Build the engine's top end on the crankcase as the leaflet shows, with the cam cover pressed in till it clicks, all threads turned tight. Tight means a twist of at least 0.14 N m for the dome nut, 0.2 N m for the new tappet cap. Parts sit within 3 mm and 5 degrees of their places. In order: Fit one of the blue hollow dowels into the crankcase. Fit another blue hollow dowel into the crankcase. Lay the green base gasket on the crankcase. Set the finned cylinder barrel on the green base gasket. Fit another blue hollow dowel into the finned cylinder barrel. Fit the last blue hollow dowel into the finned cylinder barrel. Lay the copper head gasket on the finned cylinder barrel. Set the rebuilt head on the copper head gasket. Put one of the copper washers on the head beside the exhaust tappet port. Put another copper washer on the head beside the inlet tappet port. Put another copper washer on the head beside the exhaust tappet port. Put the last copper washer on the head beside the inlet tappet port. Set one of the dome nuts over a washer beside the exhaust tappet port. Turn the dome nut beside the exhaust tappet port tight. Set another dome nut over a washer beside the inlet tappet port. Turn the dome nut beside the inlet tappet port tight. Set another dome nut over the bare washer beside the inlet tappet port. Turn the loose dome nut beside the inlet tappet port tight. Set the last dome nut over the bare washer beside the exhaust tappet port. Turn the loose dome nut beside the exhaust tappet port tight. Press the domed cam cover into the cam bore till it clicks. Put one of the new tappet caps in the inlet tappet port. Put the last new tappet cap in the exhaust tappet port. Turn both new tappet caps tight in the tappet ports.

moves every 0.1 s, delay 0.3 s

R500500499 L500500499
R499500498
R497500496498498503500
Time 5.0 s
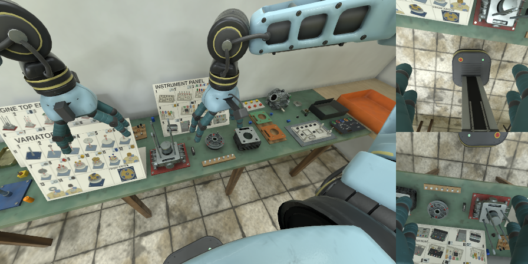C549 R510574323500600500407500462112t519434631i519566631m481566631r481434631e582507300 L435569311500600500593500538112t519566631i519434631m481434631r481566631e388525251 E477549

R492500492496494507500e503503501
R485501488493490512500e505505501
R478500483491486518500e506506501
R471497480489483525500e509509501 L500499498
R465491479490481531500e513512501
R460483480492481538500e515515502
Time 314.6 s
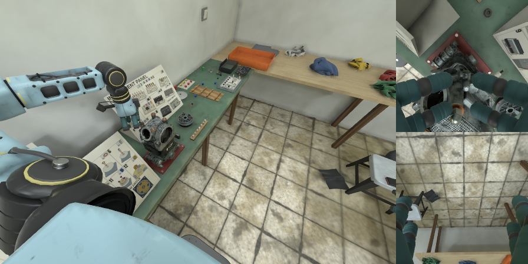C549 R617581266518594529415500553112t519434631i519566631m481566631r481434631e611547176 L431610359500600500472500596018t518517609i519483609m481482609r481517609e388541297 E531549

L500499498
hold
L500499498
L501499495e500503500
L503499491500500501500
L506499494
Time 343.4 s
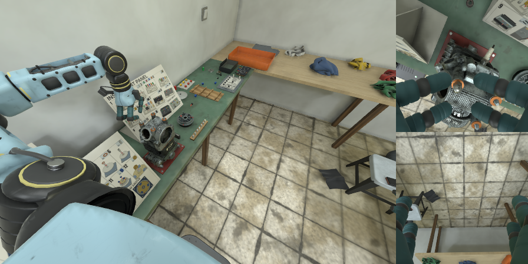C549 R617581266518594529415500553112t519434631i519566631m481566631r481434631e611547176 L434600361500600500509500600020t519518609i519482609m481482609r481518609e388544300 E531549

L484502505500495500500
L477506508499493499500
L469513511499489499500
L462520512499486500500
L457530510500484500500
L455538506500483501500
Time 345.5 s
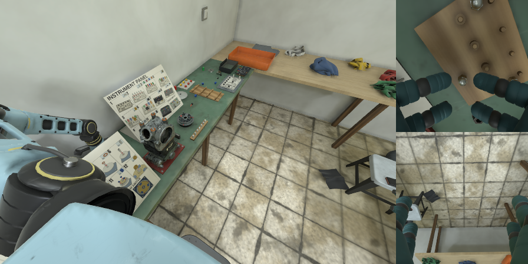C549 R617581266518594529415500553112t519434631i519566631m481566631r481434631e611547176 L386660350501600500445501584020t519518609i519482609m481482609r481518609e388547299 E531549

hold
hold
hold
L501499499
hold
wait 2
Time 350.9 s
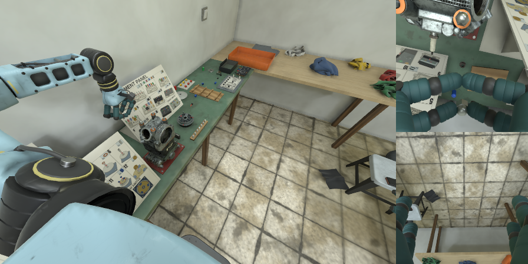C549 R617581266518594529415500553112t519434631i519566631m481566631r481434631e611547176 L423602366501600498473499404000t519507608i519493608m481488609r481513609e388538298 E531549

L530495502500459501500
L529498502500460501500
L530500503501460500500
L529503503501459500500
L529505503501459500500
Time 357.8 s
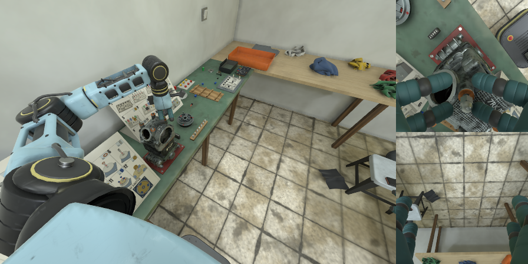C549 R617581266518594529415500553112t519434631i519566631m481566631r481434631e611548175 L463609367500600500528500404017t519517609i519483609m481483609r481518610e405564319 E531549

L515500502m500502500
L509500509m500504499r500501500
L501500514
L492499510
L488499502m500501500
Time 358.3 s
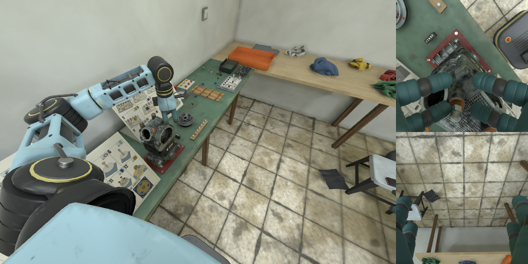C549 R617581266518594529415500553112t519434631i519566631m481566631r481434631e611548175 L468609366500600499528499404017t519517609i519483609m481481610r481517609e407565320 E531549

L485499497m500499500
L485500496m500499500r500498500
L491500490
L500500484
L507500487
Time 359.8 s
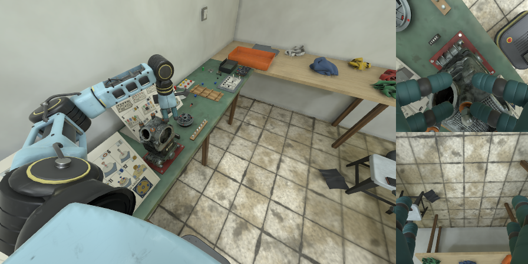C549 R617581266518594529415500553112t519434631i519566631m481566631r481434631e610548175 L467609370500600499528499404017t519517609i519483609m481483609r481517610e408566322 E531549

L498500484r500497498
L507500487r500498499
L512500496r500499500
L515499501
L515500503m500502499
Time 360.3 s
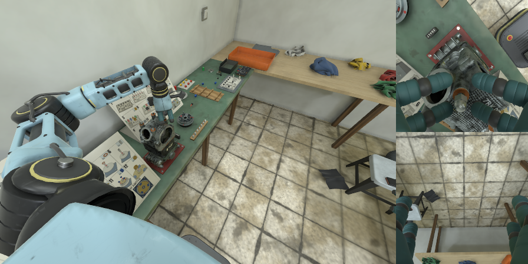C549 R617581266518594529415500553112t519434631i519566631m481566631r481434631e611548175 L464609365500600500528500404017t519517609i519483609m481483609r481517609e404563318 E531549

L508500509
L500499514m500504499
L492499510
L488500502m500501500
L485500497
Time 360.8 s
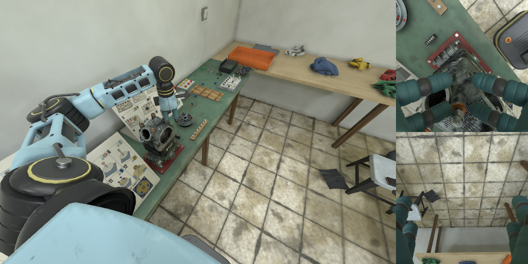C549 R617581266518594529415500553112t519434631i519566631m481566631r481434631e610547175 L468610367500600499528499404017t519517609i519483609m481482609r481517609e408565321 E531549

L484500495m500499500
L490500490
L498500484
L507500487
L512499495
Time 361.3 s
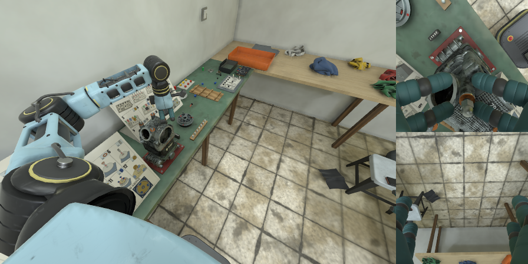C549 R617581266518594529415499553112t519434631i519566631m481566631r481434631e610548176 L463609368500600500528500404017t519517609i519483609m481484609r481519610e405564320 E531549

L514499501
L515499503
L508500509m500503499
L500500514m500504499
L492499510m500502499
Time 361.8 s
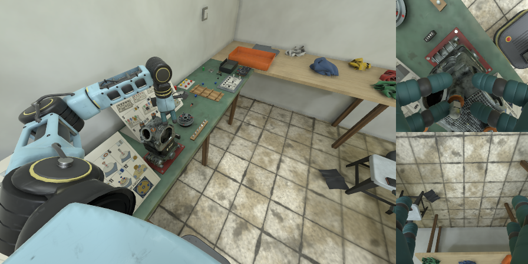C549 R617581266518594529415500553112t519434631i519566631m481566631r481434631e611547175 L468610366500600499528499404017t519517609i519483609m481480610r481517609e407565320 E531549

L488499502
L485500497
L485500496r500499499
L490500490
L499500484r500497498
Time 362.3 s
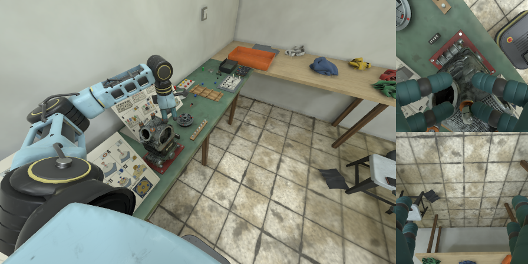C549 R617581266518594529415500553112t519434631i519566631m481566631r481434631e610548175 L465610369500600500528500404017t519517609i519483609m481484609r481519610e406565321 E531549

L507500487r500498499
L512499495r500499500
L514499501
L515500502m500501500
L510500504m500503499
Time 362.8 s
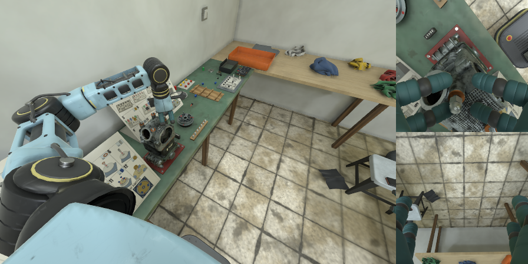C549 R617581266518594529415500553112t519434631i519566631m481566631r481434631e611547175 L465610365500600500528500404017t519517609i519483609m481483609r481517609e404563318 E531549

L504500506
L499499505
hold
hold
hold
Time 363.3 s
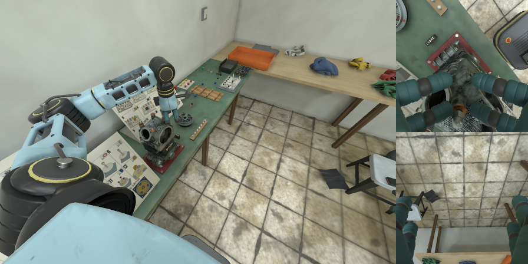C549 R617581266518594529415500553112t519434631i519566631m481566631r481434631e610548175 L468610367500600499528499404017t519517609i519483609m481483609r481517609e408566321 E531549

hold
L498498504
L496497508501499500500
L493497505
L490499499
L487499496
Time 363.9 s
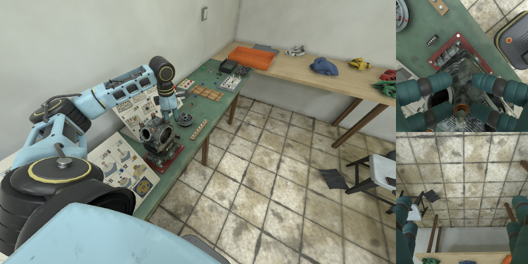C549 R617581266518594529415500553112t519434631i519566631m481566631r481434631e611548175 L468610368500600500528500404017t519517609i519483609m481483609r481517609e409566321 E531549

L485500495
L490500489r500498499
L498501483r500497498
L506500487
L511500496
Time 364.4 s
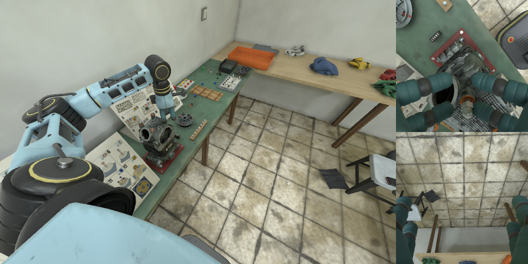C549 R617581266517594529415499553112t519434631i519566631m481566631r481434631e610548176 L464609369500600501529501404017t519517609i519483609m481483609r481519610e405564320 E531549

L514499501m500499500
L515500502m500501499
L509500508m500502499
L500499514m500503499r500500501
L492499511
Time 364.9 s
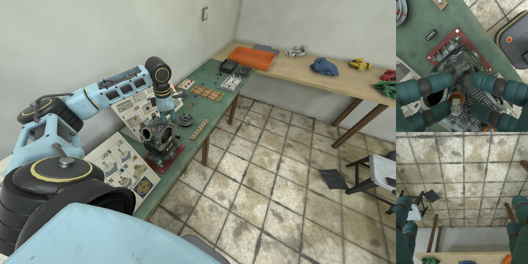C549 R617581266518594529415500553112t519434631i519566631m481566631r481434631e611547175 L467609366500600500529500404017t519517609i519483609m481481610r481517609e406565320 E531549

L488499503m500501500
L486500497
L485500495r500500499
L490500489
L498501484r500497498
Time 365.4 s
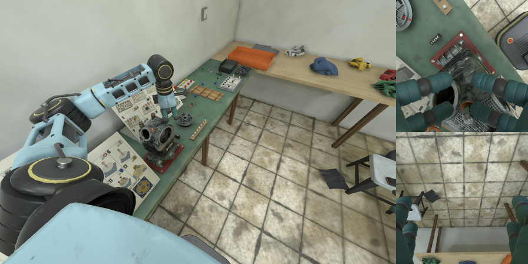C549 R617581266518594529415500553112t519434631i519566631m481566631r481434631e610548175 L467609370500600500529500404017t519517609i519483609m481483609r481517610e408566321 E531549

L506500488
L511500496r500499500
L514499501
L515500502
L508499508
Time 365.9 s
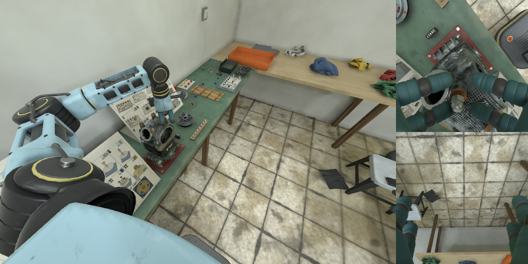C549 R617581266518594529415500553112t519434631i519566631m481566631r481434631e611548175 L464610365500600501529501404017t519517609i519483609m481483609r481517609e404563318 E531549

L500499514
L492499510
L488500502
L485500497
L485500496
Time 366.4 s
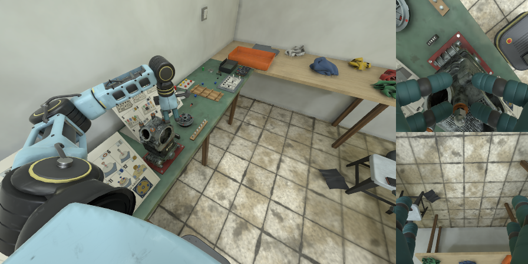C549 R617581266518594529415500553112t519434631i519566631m481566631r481434631e610548175 L468609368500600500529500404017t519517609i519483609m481483609r481517609e409567322 E531549

L490500489
L499500484
L506500487r500498499
L511500496
L514499501
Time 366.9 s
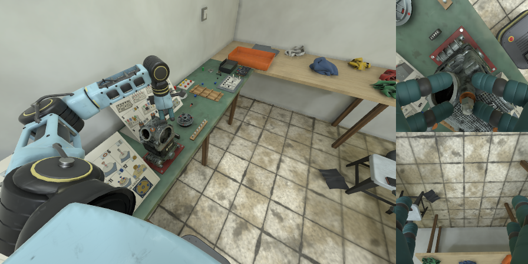C549 R617581266518594529415500553112t519434631i519566631m481566631r481434631e610548176 L463609368500600501529501404017t519517609i519483609m481483609r481518610e405564319 E531549

L515499502
L509500508
L500499514
L492499511
L488500502
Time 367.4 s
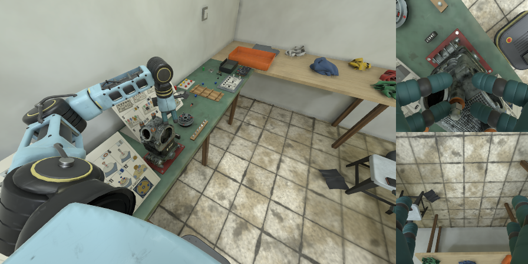C549 R617581266518594529415500553112t519434631i519566631m481566631r481434631e611547175 L468610366500600500529500404017t519517609i519483609m481481610r481517609e408566321 E531549

L486500497
L485500495
L490500490r500499500
L498500484r500498499
L506500488
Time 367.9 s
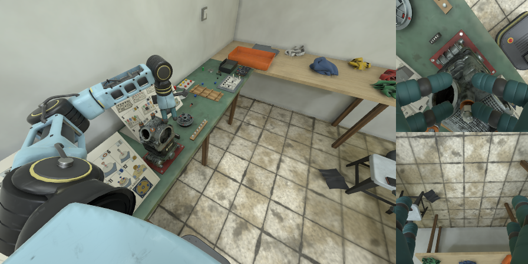C549 R617581266518594529415500553112t519434631i519566631m481566631r481434631e610548175 L465610369500600500529500404017t519517609i519483609m481483609r481518609e407566321 E531549

L511500496
L514500501
L515500502
L508499508
L499499514
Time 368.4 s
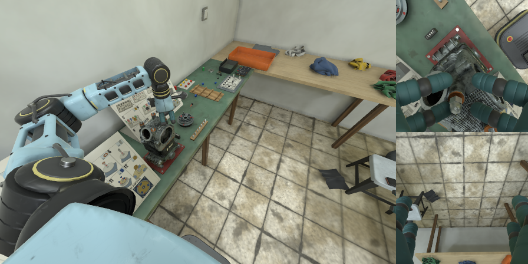C549 R617581266518594529415500553112t519434631i519566631m481566631r481434631e611547175 L465610365500600501529501404017t519517609i519483609m481481610r481517609e405564319 E531549

L492499511
L488500502
L486500497
L485500495
L490500489
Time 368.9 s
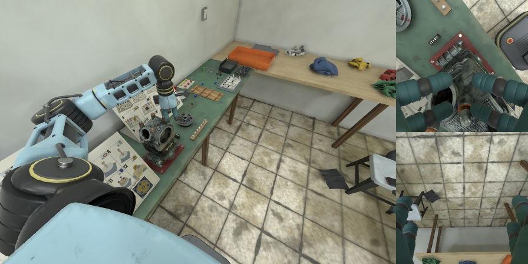C549 R617581266518594529415500553112t519434631i519566631m481566631r481434631e610548175 L467610370500600500529500404017t519517609i519483609m481483609r481517609e408567321 E531549

L498500484
L506500488
L511500496
L514500501
L515500502
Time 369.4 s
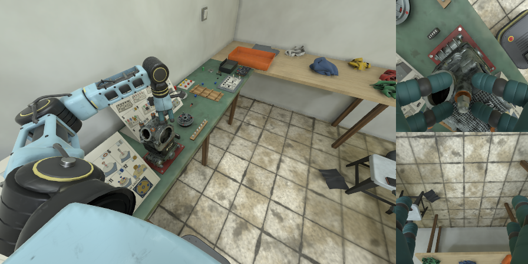C549 R617581266518594529415500553112t519434631i519566631m481566631r481434631e611548175 L464610366500600501529501404017t519517609i519483609m481483609r481517609e404564319 E531549

L509499508
L499499514
L492499511
L488499502
L486500497
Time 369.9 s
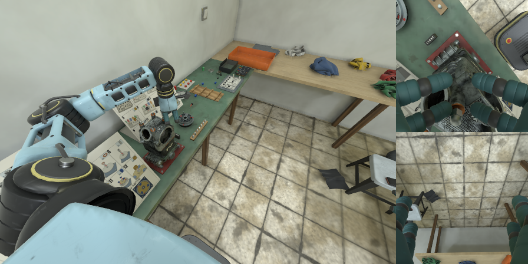C549 R617581266518594529415500553112t519434631i519566631m481566631r481434631e610548175 L468610368500600500529500404017t519517609i519483609m481483609r481517609e409567321 E531549

L484500496
L489500494
L495500492r500497499
L499500492
hold
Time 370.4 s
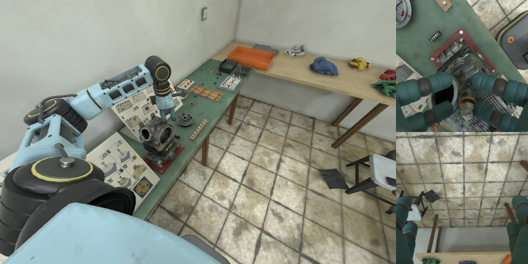C549 R617581266518594529415499553112t519434631i519566631m481566631r481434631e610548176 L464610369500600500529500404017t519517609i519483609m481483609r481519610e406565320 E531549

hold
Lr500501500
hold
hold
hold
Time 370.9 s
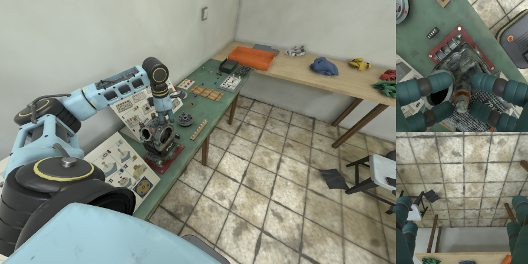C549 R617581266518594529415500553112t519434631i519566631m481566631r481434631e611548175 L463610367500600500529500404017t519517609i519483609m481483609r481517609e404564318 E531549

hold
L499500500
Lr500499500
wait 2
L502499494
L504498489500501500500
L508498492
L510498499
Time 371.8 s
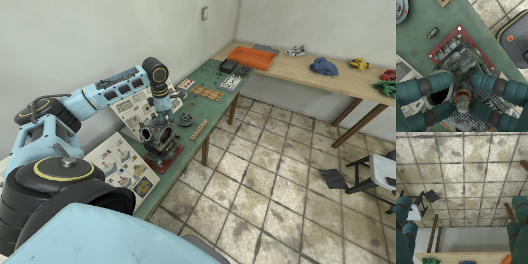C549 R617581266518594529415500553112t519434631i519566631m481566631r481434631e611548175 L463610367500600500529500404017t519517609i519483609m481483609r481517609e404564318 E531549

L514499502m500501499e512505509
L515499503e513506509
L510499508m500503498
L501499514m500504498
L492499511m500502499
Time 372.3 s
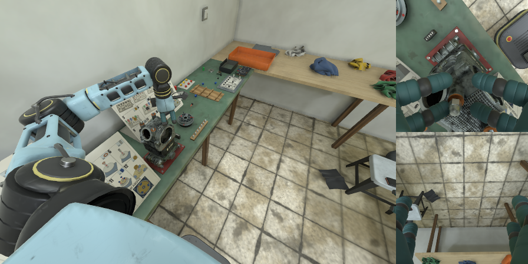C549 R617581266518594529415500553112t519434631i519566631m481566631r481434631e611547175 L467610366500600500528500404017t519517609i519483609m481480610r481517609e408565320 E531549

L487499503
L485499497
L485500495
L490500489
L499500483
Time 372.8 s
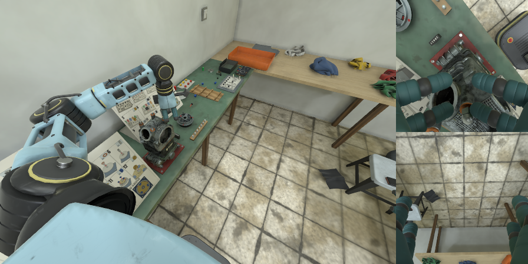C549 R617581266518594529415500553112t519434631i519566631m481566631r481434631e610548175 L467610369500600500528500404017t519517609i519483609m481483609r481517609e408566321 E531549

L506500487
L511500496
L515499501
L516500502m500502500
L510500508
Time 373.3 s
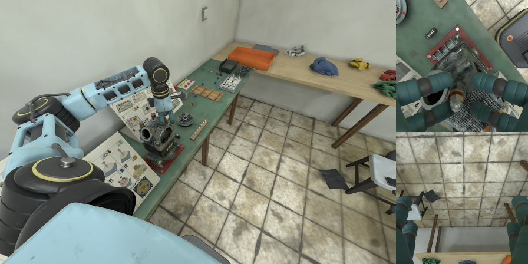C549 R617581266518594529415500553112t519434631i519566631m481566631r481434631e611547175 L464610365500600501528501404017t519517609i519483609m481483609r481517609e404563318 E531549

L500499514m500503499
L492499511
L487499502
L486500497
L485500495m500499500
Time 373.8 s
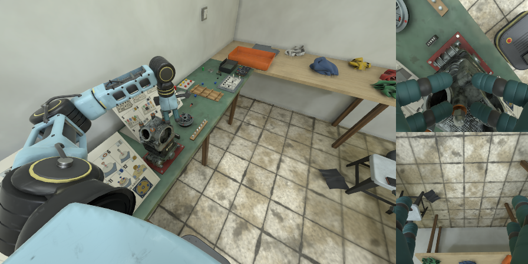C549 R617581266518594529415500553112t519434631i519566631m481566631r481434631e610548175 L468610368500600500528500404017t519517609i519483609m481483609r481517609e408567321 E531549

L491500489
L499500484
L506500488r500499499
L511499496
L514499501m500501500
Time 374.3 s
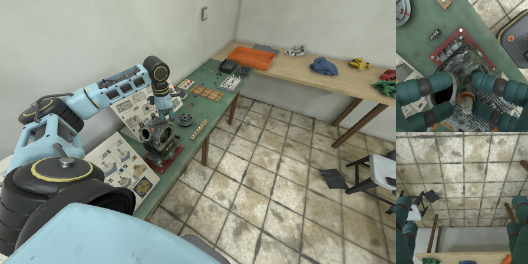C549 R617581266518594529415500553112t519434631i519566631m481566631r481434631e610548176 L463610368500600501528501404017t519517609i519483609m481483609r481518610e405564319 E531549

L515499502m500503499
L508499508m500504499
L500499514
L492499511
L488500502m500500499
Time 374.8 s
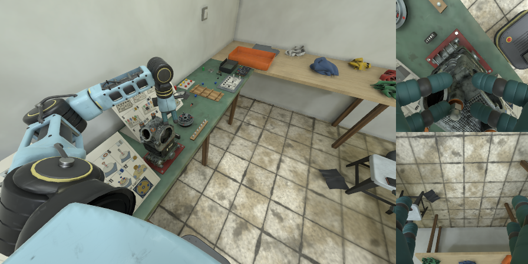C549 R617581266518594529415500553112t519434631i519566631m481566631r481434631e611547175 L468610366500600500528500404017t519517609i519483609m481480610r481517609e407566320 E531549

L486500497
L485499495m500499500
L490499490
L499500484r500497499
L507500487r500498499
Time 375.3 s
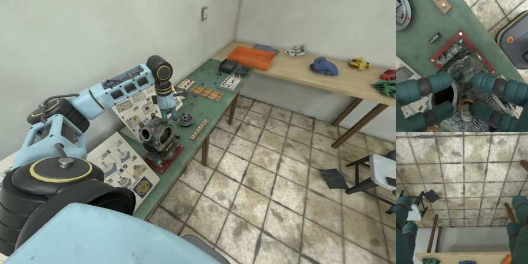C549 R617581266518594529415500553112t519434631i519566631m481566631r481434631e610548175 L466610369500600500528500404017t519517609i519483609m481483609r481519610e407566320 E531549

L512499495r500499500
L514499501
L515500502m500502499
L509500508m500504499r500501500
L500499514m500504498
